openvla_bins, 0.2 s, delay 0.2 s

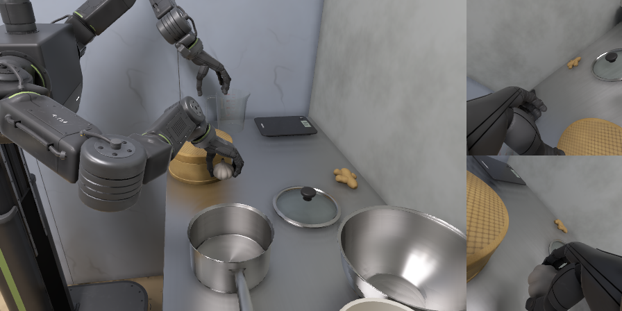R -27 42 908, -2 87 49, 95 -14 28, 44, tips 13 11 104, 18 67 105, 3 68 105, -11 64 102, -23 63 91. L -58 -182 978, -2 87 48, -95 14 -29, 60, tips 12 -3 104, 18 -75 105, 3 -75 106, -10 -76 102, -23 -75 91. Camera 570, 2 -87 -49

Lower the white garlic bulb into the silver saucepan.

132 134 91 128 134 132 91 128 128 128 128 128 128 128 128 128 128 128 128 128 128 128 128 128 128 128 128 128 190 128 128 128 128 128 128 128 128 128 128 128 128 128 128 128
